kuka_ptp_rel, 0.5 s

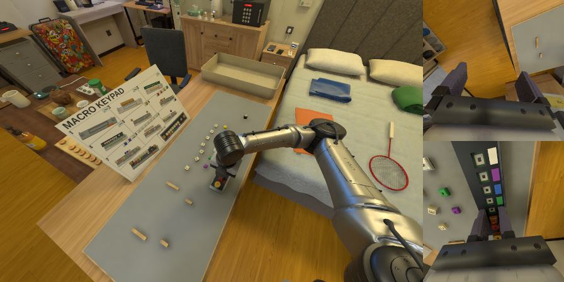R joints 67 49 -74 129 78 -98 135, 391 -188 59, 0 0 -100, -85 -53 0, 22. L joints 159 74 -129 117 117 -108 41, 351 407 338, 0 0 -100, 0 -100 0, 94. Torso joints 281. Base. Head -30 54. Camera 223 -36 571, 51 -29 -81, -50 -87 0

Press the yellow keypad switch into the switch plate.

R: PTP_REL {A1 3.96, A2 2.18, A3 3.45, A4 -8.43, A5 4.68, A6 -1.70, A7 -13.74}
